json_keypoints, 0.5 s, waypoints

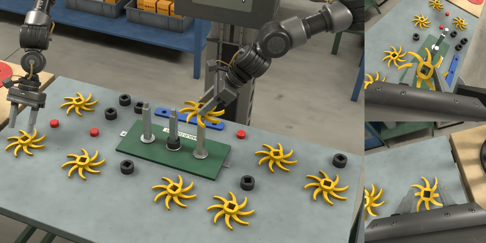R 706 -478 926, 61 -1 -79, -1 -100 0, 57. L 564 78 1060, 18 -59 -79, -96 -28 0, 41. Base. Camera 1608 386 1932, -72 -25 -65, -34 94 1
{"right": {"points": [633.0, -477.1, 1021.1, 706.9, -439.2, 926.4, 705.9, -516.3, 926.1]}, "left": {"points": [542.9, 149.4, 1154.8, 534.8, 69.9, 1060.3, 593.0, 86.8, 1060.6]}, "base": [0.0, 0.0, 0.000]}

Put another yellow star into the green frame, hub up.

{"right": {"points": [630.8, -474.2, 984.9, 704.9, -436.4, 890.2, 703.8, -513.5, 889.9]}, "left": {"points": [542.7, 149.2, 1117.0, 539.3, 71.1, 1022.5, 588.1, 85.2, 1022.7]}, "base": [-0.2, 0.0, 0.000]}
